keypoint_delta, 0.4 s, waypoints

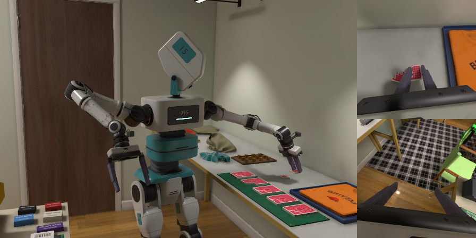R -175 499 1283, 33 82 -47, -82 1 -57, 128. L 691 586 1812, 45 86 24, 48 -1 -87, 32. Base. Camera 664, 0 17 99, 100 -2 0

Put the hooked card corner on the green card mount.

R500500500 L360501453486500520519499466 B500500500
